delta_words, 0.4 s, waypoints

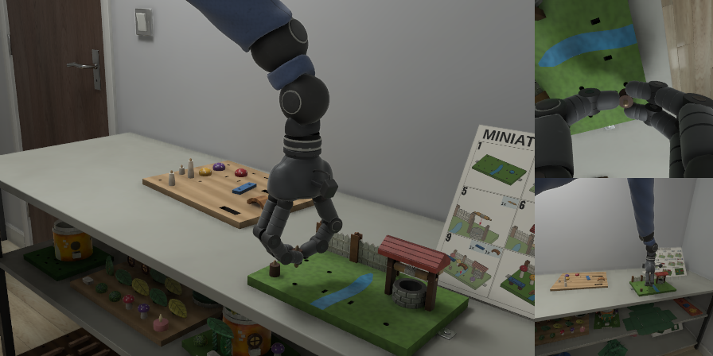R 60 409 863, 0 100 -2, -89 -1 -46, 5, tips 0 -16 159, 15 11 160, -15 11 160. Base. Camera 475, 1 30 95, 100 -2 0

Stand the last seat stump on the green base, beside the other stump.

R left 2 down 25 near 1 tipaway 1 close 5t500506497i500495497m500494497 B500500500
